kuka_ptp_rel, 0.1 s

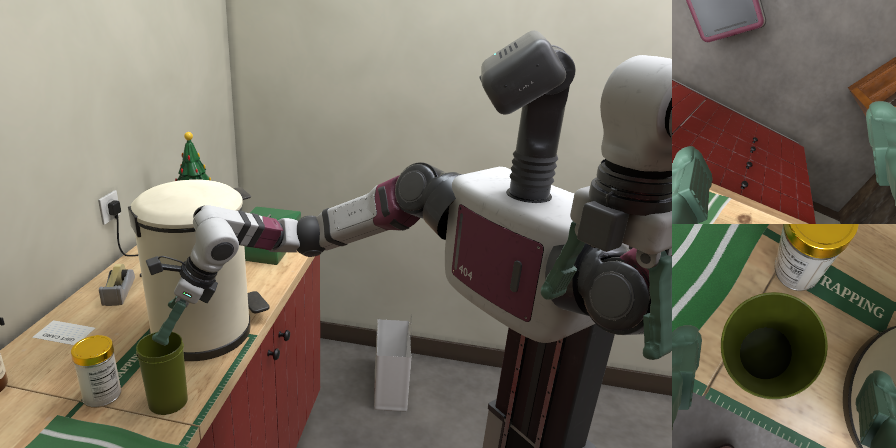R joints 29 49 85 -148 88 31, 543 -418 1114, 46 -26 -85, -50 -87 0, 100. L joints 16 147 100 -32 97 -170, 271 288 1452, 0 0 -100, 0 100 0, 100. Torso joints 932. Camera 733 548 1757, -47 -78 -42, -86 51 1

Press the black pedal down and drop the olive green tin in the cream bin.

R: PTP_REL {A1 -0.50, A2 0.12, A3 -0.57, A4 -1.25, A5 0.03, A6 2.64}
R: GRIP(60.0)
L: PTP_REL {A1 -0.08, A2 0.00, A3 -0.05, A4 -0.01, A5 -0.02, A6 -0.05}
